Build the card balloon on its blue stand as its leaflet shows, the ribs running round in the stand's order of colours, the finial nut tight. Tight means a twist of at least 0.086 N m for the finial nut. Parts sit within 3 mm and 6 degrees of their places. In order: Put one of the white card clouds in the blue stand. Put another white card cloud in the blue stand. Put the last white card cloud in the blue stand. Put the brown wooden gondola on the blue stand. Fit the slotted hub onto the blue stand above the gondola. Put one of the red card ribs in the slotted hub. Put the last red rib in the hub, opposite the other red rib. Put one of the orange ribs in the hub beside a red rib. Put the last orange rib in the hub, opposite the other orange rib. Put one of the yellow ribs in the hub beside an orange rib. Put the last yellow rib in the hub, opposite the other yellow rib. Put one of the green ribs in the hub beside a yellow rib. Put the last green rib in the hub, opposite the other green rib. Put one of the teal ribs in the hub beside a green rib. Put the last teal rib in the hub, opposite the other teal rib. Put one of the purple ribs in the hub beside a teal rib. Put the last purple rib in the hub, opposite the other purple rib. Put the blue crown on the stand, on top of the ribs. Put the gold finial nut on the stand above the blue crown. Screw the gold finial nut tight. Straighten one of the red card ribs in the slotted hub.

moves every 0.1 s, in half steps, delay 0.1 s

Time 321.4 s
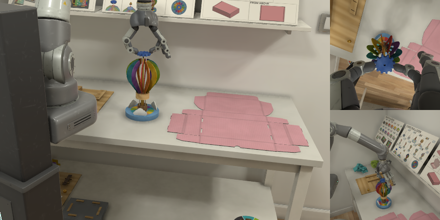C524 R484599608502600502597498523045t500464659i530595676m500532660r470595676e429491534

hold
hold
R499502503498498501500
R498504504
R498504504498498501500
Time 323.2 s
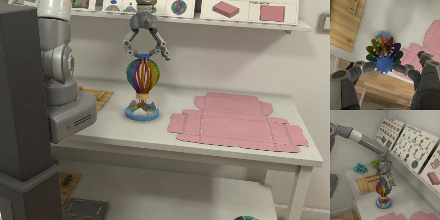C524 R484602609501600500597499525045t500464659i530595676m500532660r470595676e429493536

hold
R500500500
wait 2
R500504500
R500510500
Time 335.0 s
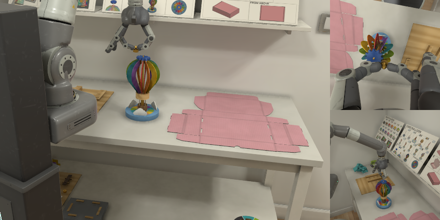C524 R475596610501600500400501504012t500479658i530607671m500515660r470594676e440489526

R500500500500500500500
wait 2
R517502497
R531506492
R533506493
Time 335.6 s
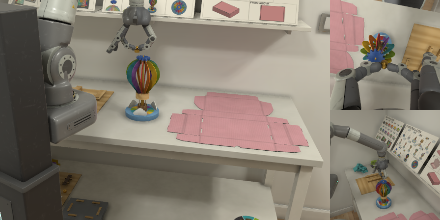C524 R477596610501600500400501504012t500479658i530607671m500515660r470594676e441489526

R526504496500498500500
R517502497
R512502497
R506504498
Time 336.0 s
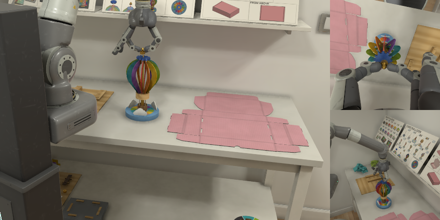C524 R482597609501600500400501503012t500479658i530607671m500515660r470594676e443490527

R500506500
R498506501
R500504500
hold
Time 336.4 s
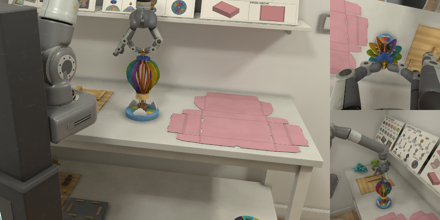C524 R483599609501600500400501503012t500479658i530607671m500515660r470594676e443490527

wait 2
R500500500
R500500500499500503500
R500502500
R503504501
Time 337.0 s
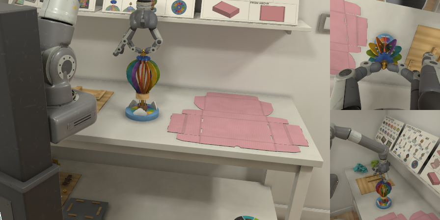C524 R483599609500600499400500503012t500479658i530607671m500515660r470594676e443490527

R500504500
R500504500
R500504500
R500504500
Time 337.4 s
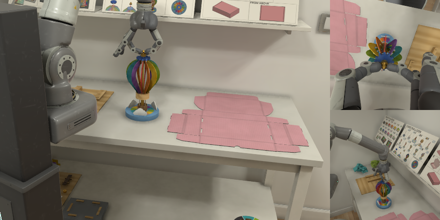C524 R483600609499600499400499503012t500479658i530607671m500515660r470594676e444491528

R500504500
R500506500
hold
hold
R500504500500526500500t500505497m500493497r500501500
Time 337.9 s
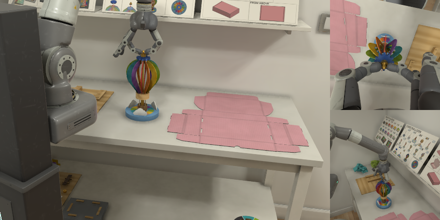C524 R483600609500600500400500503013t500479658i530607671m500515660r470594676e444491528

R500504500500552500500t500507496i500501499m500489495r500502499
R501504502500576500500t500508496r500501500
R501504502500594500500m500488494
R501504502500602500500r500499501
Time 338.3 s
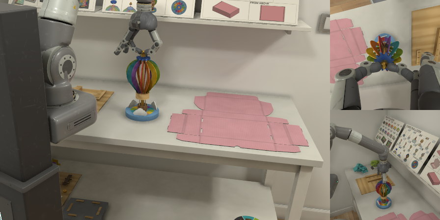C524 R483600609500600500411500546013t500479658i530605672m500515660r470596676e443491528

R501506502500604500500e482502513
R503506501500604500500
R503506501498604501500
R503506501498604501500
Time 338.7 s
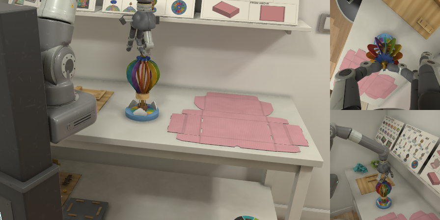C524 R483600609500600500470500595013t500479658i530604673m500515660r470595676e439491530

R503506501500604500500
R503506501500604500500
R502506499500604500500
R502506499500604500500
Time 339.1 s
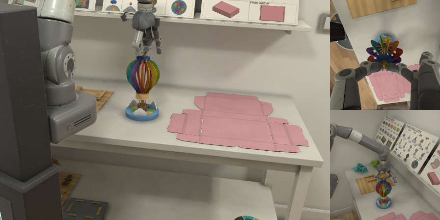C524 R484600609499600500547500588013t500479658i530604673m500515660r470595676e437491532

R502506499500604500500
R502506499500604500500
R502506499500604500500
R502506499500604500500e476506515
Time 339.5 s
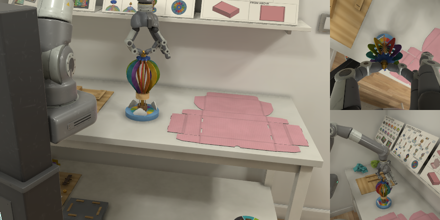C524 R484600609500600501596500528013t500479658i530604673m500515660r470595676e433491534

R501506497500602500500
R501506497499602498500
R501506497498604501500
R501506497498604501500
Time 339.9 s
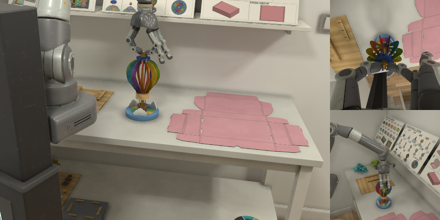C524 R484600609500600501587500452013t500479658i530604673m500515660r470595676e428492536

R499506498499604498500
R499506498499604498500
R499506498500604500500
R499506498500604500500
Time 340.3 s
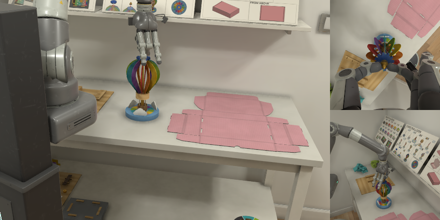C524 R484600608501600500527500404013t500479658i530604673m500515660r470595676e423494539

R499506498498600501500
R500506500498584501500e468520527
R500506500499562498500
R500506500499534498500
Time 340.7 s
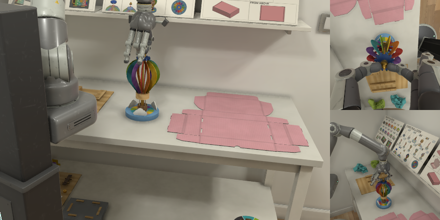C524 R483600608500600500460500409013t500479658i530604673m500515660r470595676e417497544

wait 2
Rt500506497i500503498m500491496
Rt500502499i500501499m500497499
Rt500499500i500501500m500501500
Rt500498500m500502500
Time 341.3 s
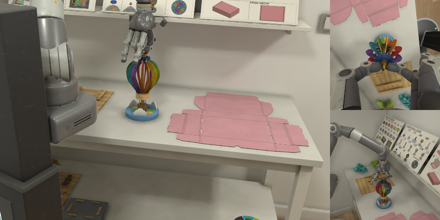C524 R483600608501600500451500413013t500479658i530603673m500515660r470595676e415498545

Rt500496500m500504500
Rt500495500i500501499m500505500
R500502500500502500500t500494500i500510493m500507500r500514492
Rt500498500i500514490r500517491
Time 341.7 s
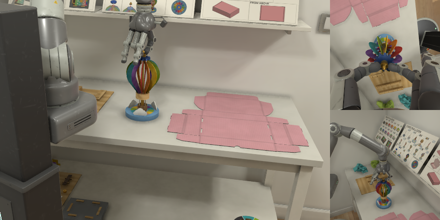C524 R483601608501600499451500413019t500476658i530604673m500519660r470595676e415498545

Ri500514490r500517490
Ri500512490r500516489
Ri500508493r500513490
Ri500506495r500510492
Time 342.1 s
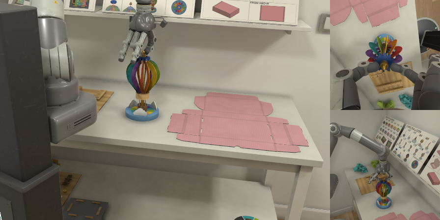C524 R483601608501600499451500413027t500474658i530619662m500524660r470614666e415498545

hold
Rr500502498
hold
R500500500500496500500r500501499
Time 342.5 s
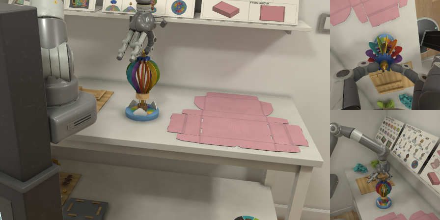C524 R483601608501600499451500413027t500474658i530625657m500524660r470624658e415498545

R502498499500476500500
R502498499500452500500
R503498501500426500500
R503498501500408500500
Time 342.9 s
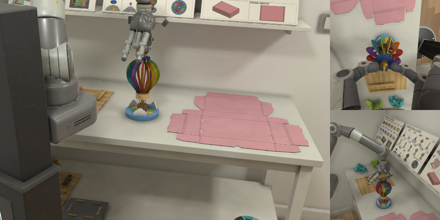C524 R484601608501600500475500403027t500474658i530625657m500524660r470625657e417497544

R502498499501402502500
R502500499500402500500
R503500501500400500500
R501500502500400500500
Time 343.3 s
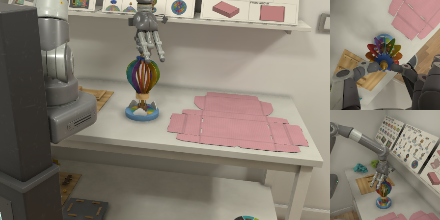C524 R484601608501600500549500413027t500474658i530625657m500524660r470625657e423494539

R501500502500402500500
R500500500500400500500
R501498502500400500500
R500498500498402501500
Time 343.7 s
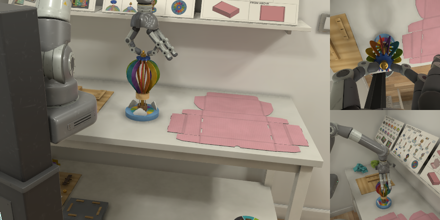C524 R484601609501600501596499472027t500474658i530625657m500524660r470625657e429492536

R500500500498402501500
R499500503501400502500
R499500503501400502500
R500500500500402500500
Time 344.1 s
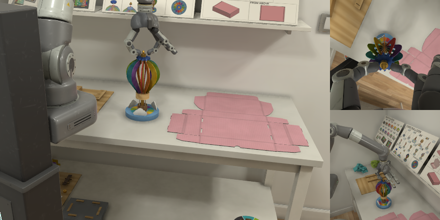C524 R484601609500600501588500547027t500474658i530625657m500524660r470625657e433492534

R500500500500400500500
R498500501500400500500
R498500501500402500500
R497500499500402500500
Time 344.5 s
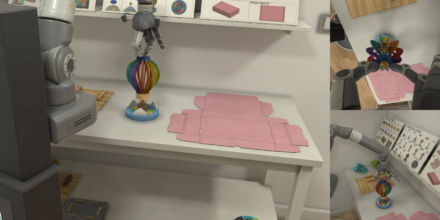C524 R484601609500600500531500595027t500474658i530625657m500524660r470625657e437491532

R499500498500400500500
R499500498500400500500
R500500500500400500500e508500497
R500500500498402501500
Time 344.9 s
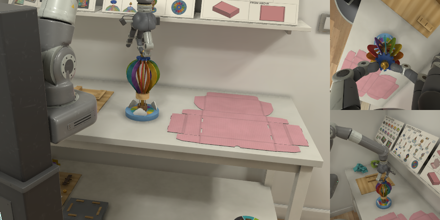C524 R484601609500600500455500589027t500474658i530625657m500524660r470625657e440491530

R499500498498402501500
R499500498500400500500
R499500498500400500500
R499498498500404500500
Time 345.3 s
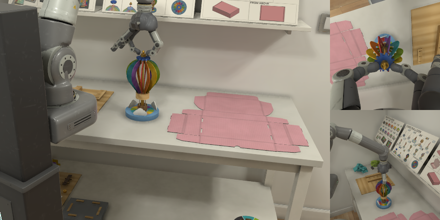C524 R483601609500600499405500532027t500474658i530625657m500524660r470625657e443491529

R500500500500420500500
R502500499500442500500
R502500499500470500500
R500500500500490500500
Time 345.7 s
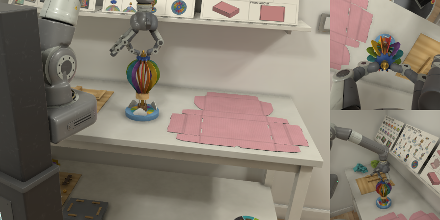C524 R483601608500600499402500479027t500474658i530625657m500524660r470625657e445491528

hold
hold
Rt500504500m500496500
Rt500505500m500495500
hold
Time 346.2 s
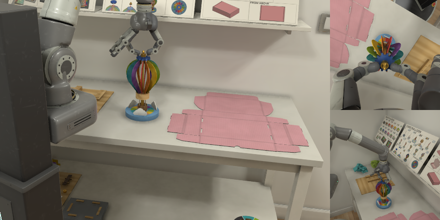C524 R483601608500600499403500477023t500475658i530625657m500522660r470625657e445491528

Rt500504500m500495500
Rt500503500m500495500
Rt500503500m500495500
Rt500499499m500499499
Rt500501498i500498502m500496497r500496503
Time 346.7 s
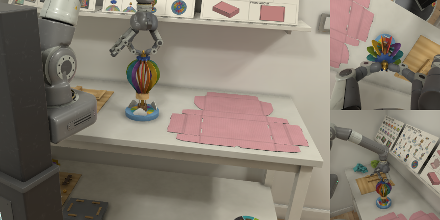C524 R483601608500600499403500477014t500479658i530625657m500517661r470625657e445491528

Ri500496503r500494505
Rt500503499i500495504m500495498r500493506
Ri500496504r500493505
Ri500493505r500494505
Rr500495503
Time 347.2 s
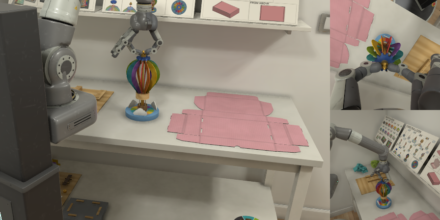C524 R483601608500600499403500477013t500480657i530620661m500516659r470617663e445491528

R500500500500504500500r500497502
R500500500500524500500i500497502
R500502500500548500500
R501502502500574500500
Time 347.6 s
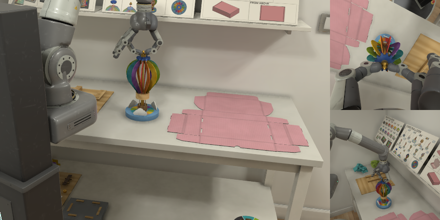C524 R483601608500600499401500485013t500480658i530613666m500516659r470612666e445491528

R501502502500592500500
R501502502500598500500
R501502502500600500500
R503502501500600500500
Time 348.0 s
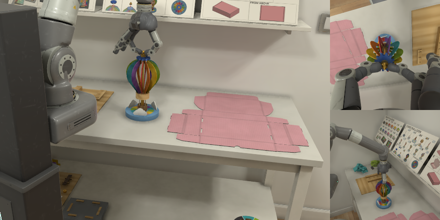C524 R483601609500600499412500548013t500480658i530612666m500516659r470612666e443491529

R503500501500600500500
R503500501500600500500e480500510
R503502501500600500500
R501502502500600500500t500503499i500498502m500494498r500498501
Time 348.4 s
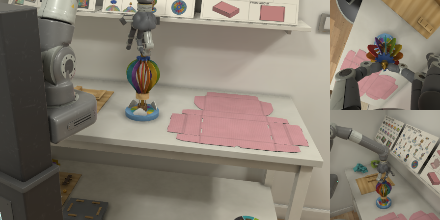C524 R484600609499600500471500596013t500480658i530612666m500516659r470612666e439491531

R503502501500598500500t500504498i500496503r500496503
R503502501500598500500t500505498i500495503m500493497r500495503
R502502499500600500500m500492497r500494504
R503502498500600500500t500506497i500495503m500491496r500494503
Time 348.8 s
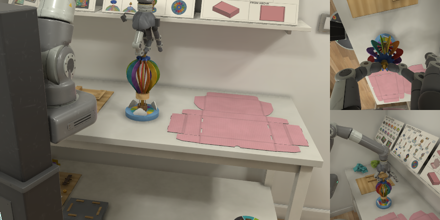C524 R484600609499600500546500589013t500479658i530609669m500516660r470609669e436491533

R503502498500600500500i500494503r500494503
R502502499500600500500t500507497i500493504m500490495r500494503
R502502499499600498500i500493503m500489495r500495503
R502502499499598498500t500507496i500494503r500495503
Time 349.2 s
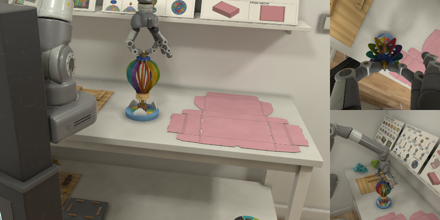C524 R484600609499600501595500531013t500479658i530602672m500516660r470602672e433492534

R502502499500598500500
R502502499500600500500i500497502r500496502
R501502497500600500500e474506514
R500502500500600500500
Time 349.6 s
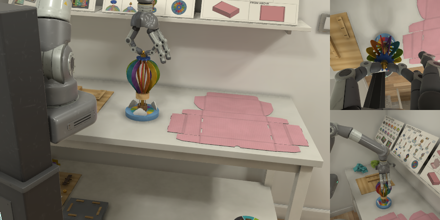C524 R484600608500600500590500456013t500479658i530597675m500515660r470597675e429492536

R500502500499600498500
R502502499499600498500
R500502500500598500500
R500502500500600500500
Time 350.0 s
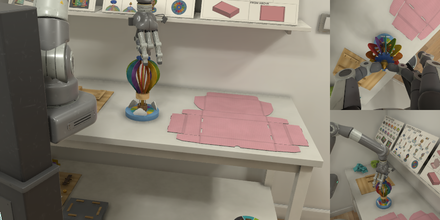C524 R484600608501600500533500406013t500479658i530596676m500515660r470595676e423494539

R500502500500598500500
R500502500500580500500
R500502500500558500500
R502502499500532500500
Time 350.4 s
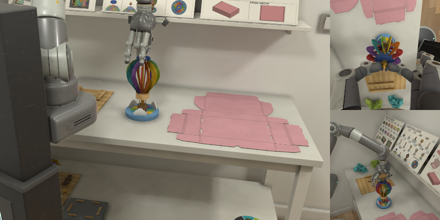C524 R483600608500600500463500407013t500479658i530596676m500515660r470595676e417497543

hold
hold
hold
Rt500504498m500494497
